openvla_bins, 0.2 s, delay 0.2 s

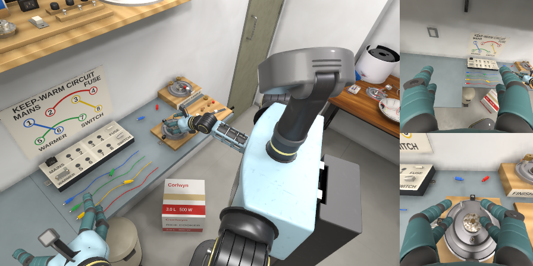R -126 -48 1234, -70 -4 71, 61 -56 57, 49, tips 19 -33 131, 19 33 131, -19 33 131, -19 -34 131. L -246 176 474, -66 -20 73, 67 -60 44, 112, tips 19 66 131, 19 -66 131, -19 -66 131, -19 66 131. Base. Camera 976, 8 -66 -75

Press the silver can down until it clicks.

127 132 129 128 127 127 113 128 128 128 128 128 128 128 128 128 128 128 128 128 128 128 128 128 128 255 128 128 128 128 128 128 128 128 128 128 128 128 128 128 128
